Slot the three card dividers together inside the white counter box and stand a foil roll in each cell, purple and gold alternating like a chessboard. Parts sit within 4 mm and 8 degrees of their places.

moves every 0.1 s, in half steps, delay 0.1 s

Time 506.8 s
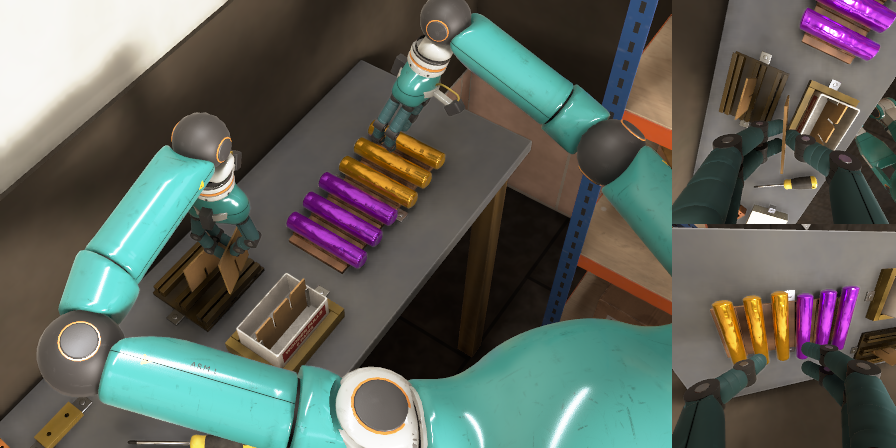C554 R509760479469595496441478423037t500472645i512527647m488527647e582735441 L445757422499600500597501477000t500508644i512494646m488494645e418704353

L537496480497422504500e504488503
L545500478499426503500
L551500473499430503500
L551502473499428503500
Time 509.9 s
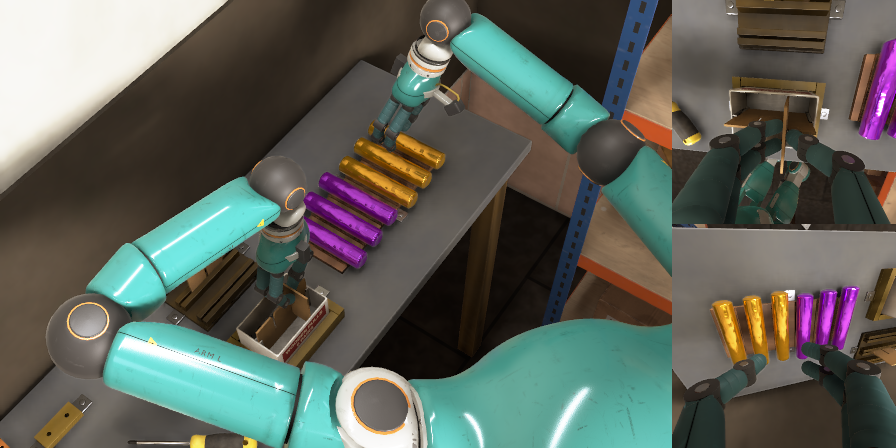C554 R509760479469595496441478423037t500472645i512527647m488527647e582736441 L465769412495600495559507581004t500512644i512490646m488490646e419705359

L493472490505502493500t500502500i500496500
L489490488505502493500t500503501m500497500
L490506485506502495500
L494520489t500502501m500498501
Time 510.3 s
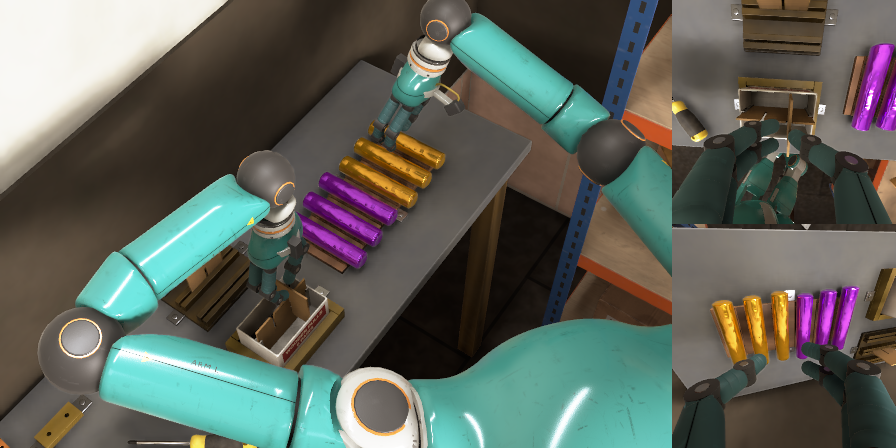C554 R509760479469595496441478423037t500472645i512527647m488527647e582736441 L463765410499600498560502580010t500514644i512486646m488487646e418704353

L498526496
L500530500
L498532501t500502501
L499532498t500503502
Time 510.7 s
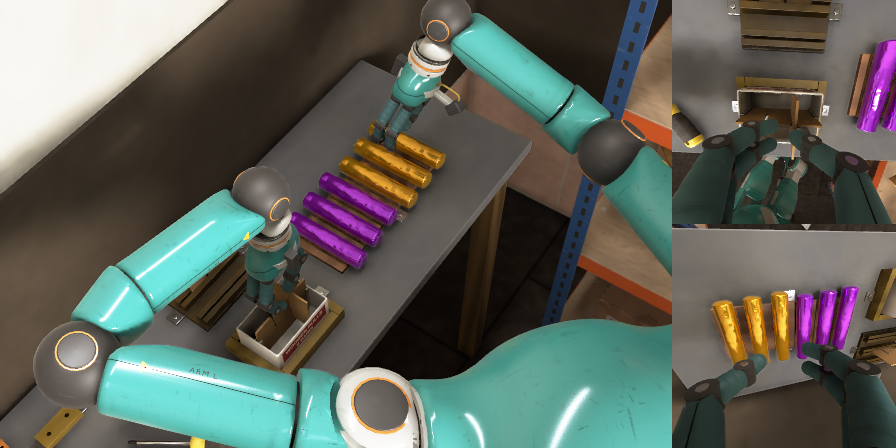C554 R509760479469595496441478423037t500472645i512527647m488527647e582736441 L463769409500600500560500580012t500514644i512486646m488485647e418705350

L499528498
L500518500t500504502
hold
Lt500505502
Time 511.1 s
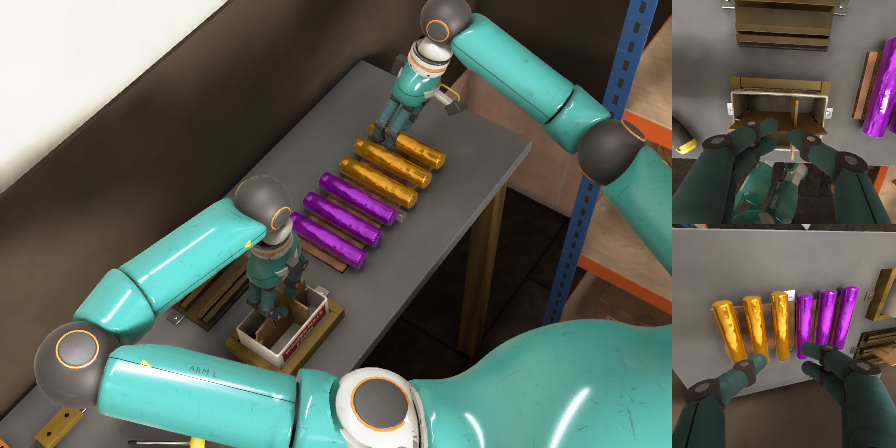C554 R509760479469595496441478423037t500472645i512527647m488527647e582736441 L463773409500600501560500580011t500514644i512486646m488485647e417706351

L499512498497500499500
Lt500506503
Lt500507503
L499508498t500504502m500501500
L497500499t500504502e504490503
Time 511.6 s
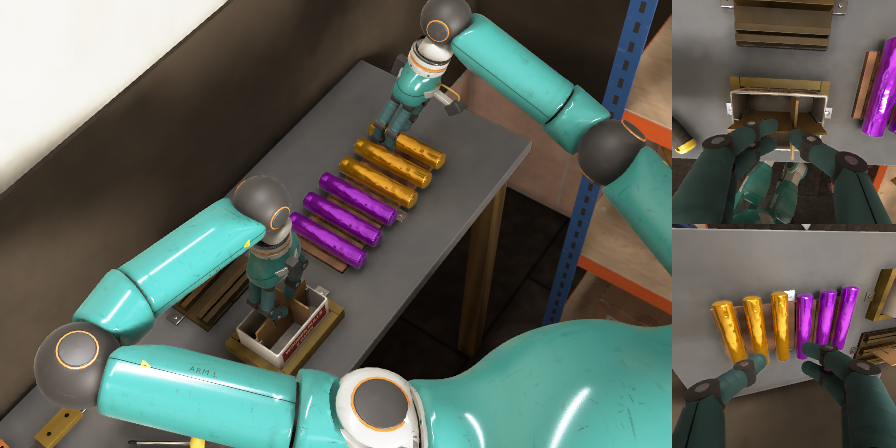C554 R509760479469595496441478423037t500472645i512527647m488527647e582736441 L463773409500600501560499580012t500514645i512486646m488485647e417706350

L493488504498504501500t500504502e503490501
L481480515498518501500
L467480524498536501500t500500499
L457486530500552500500t500498499
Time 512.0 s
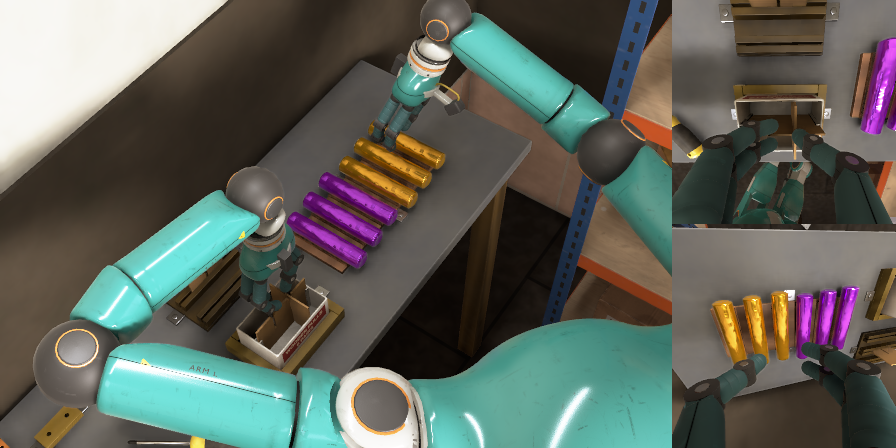C554 R509760479469595496441478423037t500472645i512527647m488527647e582735441 L460770411500600500568500574015t500518646i512486646m488486647e418705350

L452494534500564500500
L449498536500576500500
L450500538500584500500
L448500539500590500500
